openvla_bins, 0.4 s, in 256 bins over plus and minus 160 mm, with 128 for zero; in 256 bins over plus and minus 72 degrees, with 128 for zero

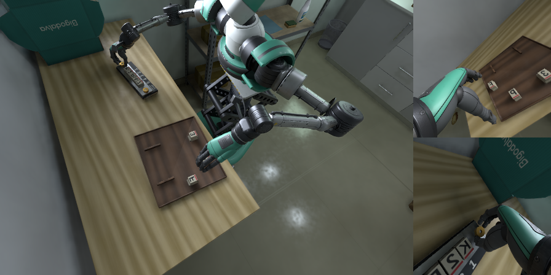R -454 -399 1035, -9 50 86, -90 -41 15, 30, tips 15 24 124, 24 69 125, 6 69 125, -10 41 66, -21 39 59. L 27 64 674, -9 49 87, 91 -30 27, 96, tips 15 12 123, 21 -106 124, 4 -106 125, -13 -107 122, -28 -104 102. Base. Camera 786, 9 -49 -86

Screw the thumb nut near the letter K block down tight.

129 127 126 135 87 57 80 128 128 128 128 128 128 128 128 128 128 128 128 128 128 128 128 128 128 128 128 128 255 128 128 128 128 128 128 128 128 128 128 128 128 128 128 128 128 128 128
